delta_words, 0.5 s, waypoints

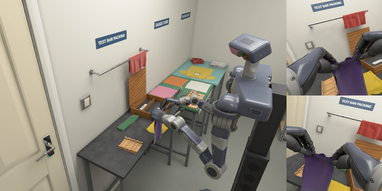R 143 768 1200, -66 73 -16, -72 -56 42, 0, tips 14 42 125, 20 54 126, 2 49 127, -12 47 122, -28 49 109. L 94 768 1115, -19 73 65, 72 56 -42, 0, tips 15 -41 125, 20 -54 126, 4 -51 127, -13 -47 122, -28 -49 109. Base. Camera 1831, 1 48 88, 100 -1 0

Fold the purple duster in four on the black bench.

R left 4 down 35 near 7 tipnear 1 tipright 2 open 1t503522491i500485495m502492496r500501499l500500500 L left 5 down 34 near 6 tipnear 1 tipright 2t502476491i500515495m501509495r500499499l500500500 B500500500
